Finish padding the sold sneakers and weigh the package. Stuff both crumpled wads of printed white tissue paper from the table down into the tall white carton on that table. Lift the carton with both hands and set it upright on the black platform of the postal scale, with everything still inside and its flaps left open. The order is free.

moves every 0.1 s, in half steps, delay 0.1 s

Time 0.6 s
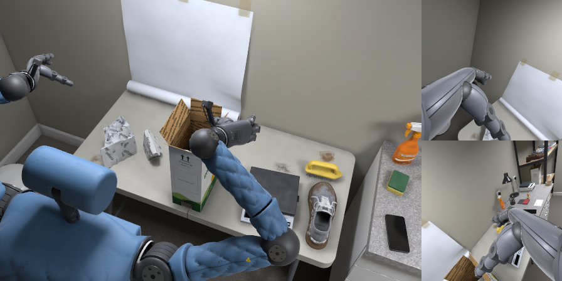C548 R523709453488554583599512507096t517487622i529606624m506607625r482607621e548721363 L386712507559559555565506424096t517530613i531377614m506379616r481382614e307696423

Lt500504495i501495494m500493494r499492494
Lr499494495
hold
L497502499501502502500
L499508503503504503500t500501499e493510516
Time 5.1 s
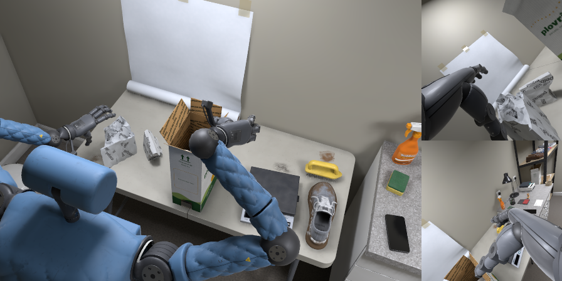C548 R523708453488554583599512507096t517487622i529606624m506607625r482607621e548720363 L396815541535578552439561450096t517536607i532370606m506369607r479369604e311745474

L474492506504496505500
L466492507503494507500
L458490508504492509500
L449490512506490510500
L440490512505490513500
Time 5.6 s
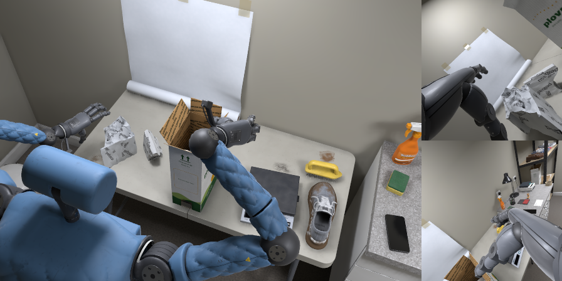C548 R523708453488554583599512507096t517487622i529606624m506607625r482607621e548720363 L385814544526578557437559449096t517536607i532370606m506369607r479369604e306744470

L435490509505488513500
L429492507505488513500
L426494504504488516500
L427496502502486514500
L431500496501486513500e474502468
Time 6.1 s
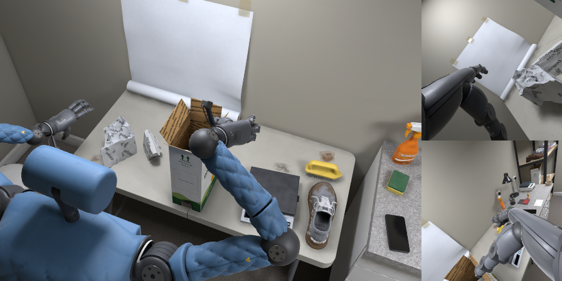C548 R523708453488554583599512507096t517487622i529606624m506607625r482607621e548720363 L368812547511578562436553445096t517536607i532370606m506369607r479369604e298742462

L433506490499488513500e470516465
L440510486498492512500e470522463
L449512482497494510500e476522469
L461518479497494508500e480528472
L475520480495496504500e482538473
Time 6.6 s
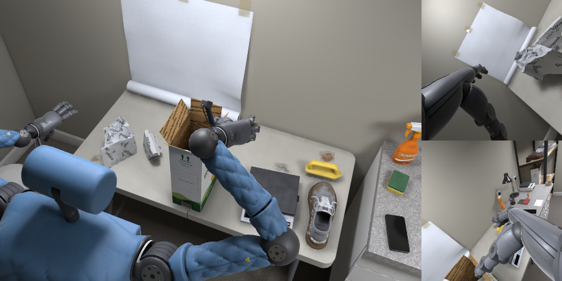C548 R523708453488554583599512507096t517487622i529606624m506607625r482607621e548720363 L351816543497579561436545438096t517536607i532370606m506369607r479369604e290749452

L484520483496496500500e485540474
L493518488495496493500e486546482
L503516490495498489500e492548486
L513514495497498486500e497554486
L525512498498500486500e501558493
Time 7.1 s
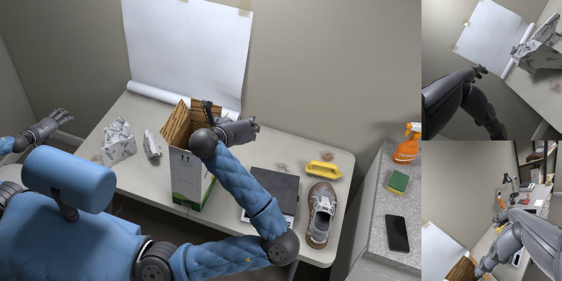C548 R523708453488554583599512507096t517487622i529606624m506607625r482607621e548721363 L350822541501582557441547434096t517536607i532370606m506369607r479369604e287761446

L538512502498502486500e508556503
L548508502498504486500e513550512
L558506500499508487500e518546517
L563502500499510487500
L568496502499510487500
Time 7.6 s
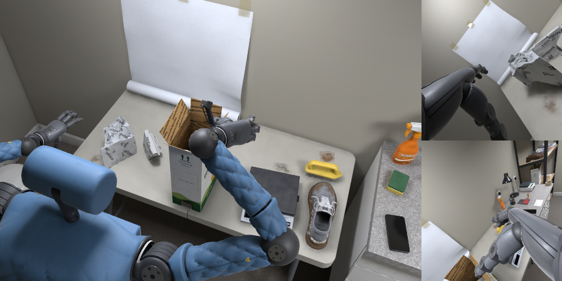C548 R523708453488554583599512507096t517487622i529606624m506607625r482607621e548720363 L363825542513582556444552436096t517536607i532370606m506369607r479369604e290775449

L571496499500512489500
L571490499501512491500e527528530
L569488500501512491500e525518531
L565486500501512493500
L559486497502512495500
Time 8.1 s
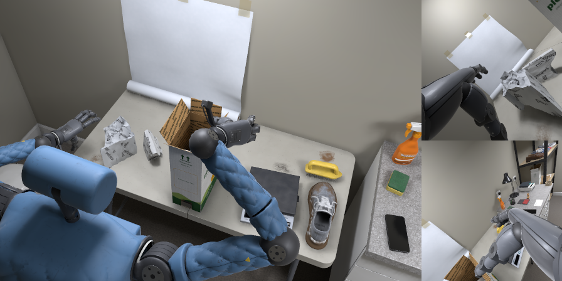C548 R523708453488554583599512507096t517487622i529606624m506607625r482607621e548721363 L384824543527580553442557443096t517536607i532370606m506369607r479369604e297782456

L554484495502512495500
L547484494502510495500
L539486495503508497500
L531488496503508497500
L523490497
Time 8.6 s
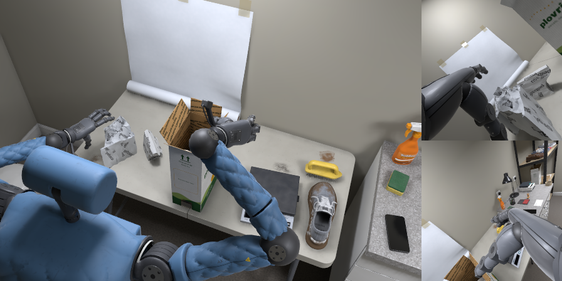C548 R523708453488554583599512507096t517487622i529606624m506607625r482607621e548721363 L397820542535578552439561449096t517536607i532370606m506369607r479369604e302785461

L514492497502502499500
hold
L501496497500502500500
L499498498
hold
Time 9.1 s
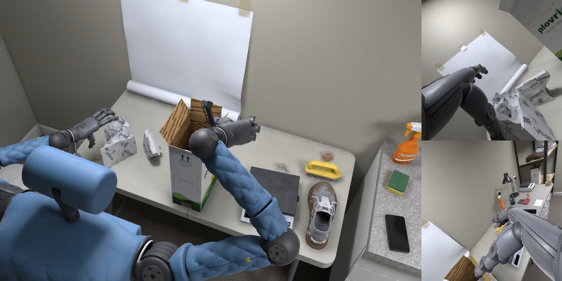C548 R523708453488554583599512507096t517487622i529606624m506607625r482607621e548721363 L399820542536578551438561451096t517536607i532370606m506369607r479369604e303785462

hold
hold
L503504501
L504512505
L508526510
L513538516
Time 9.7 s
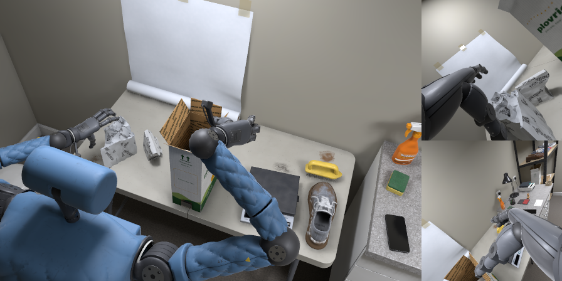C548 R523708453488554583599512507096t517487622i529606624m506607625r482607621e548721363 L399822543536578551438561451096t517536607i532370606m506369607r479369604e305788462

L515546520500498500500
L515550522
L518552523
L518552523
L515548522
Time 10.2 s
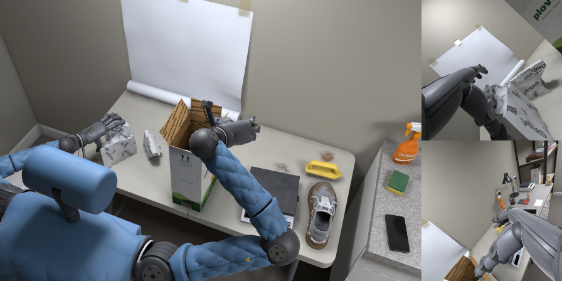C548 R523708453488554583599512507096t517487622i529606624m506607625r482607621e548721363 L404836549536578551438561450096t517536607i532370606m506369607r479369604e315798464

L514542518
L509528511
L505516507
hold
L500500500
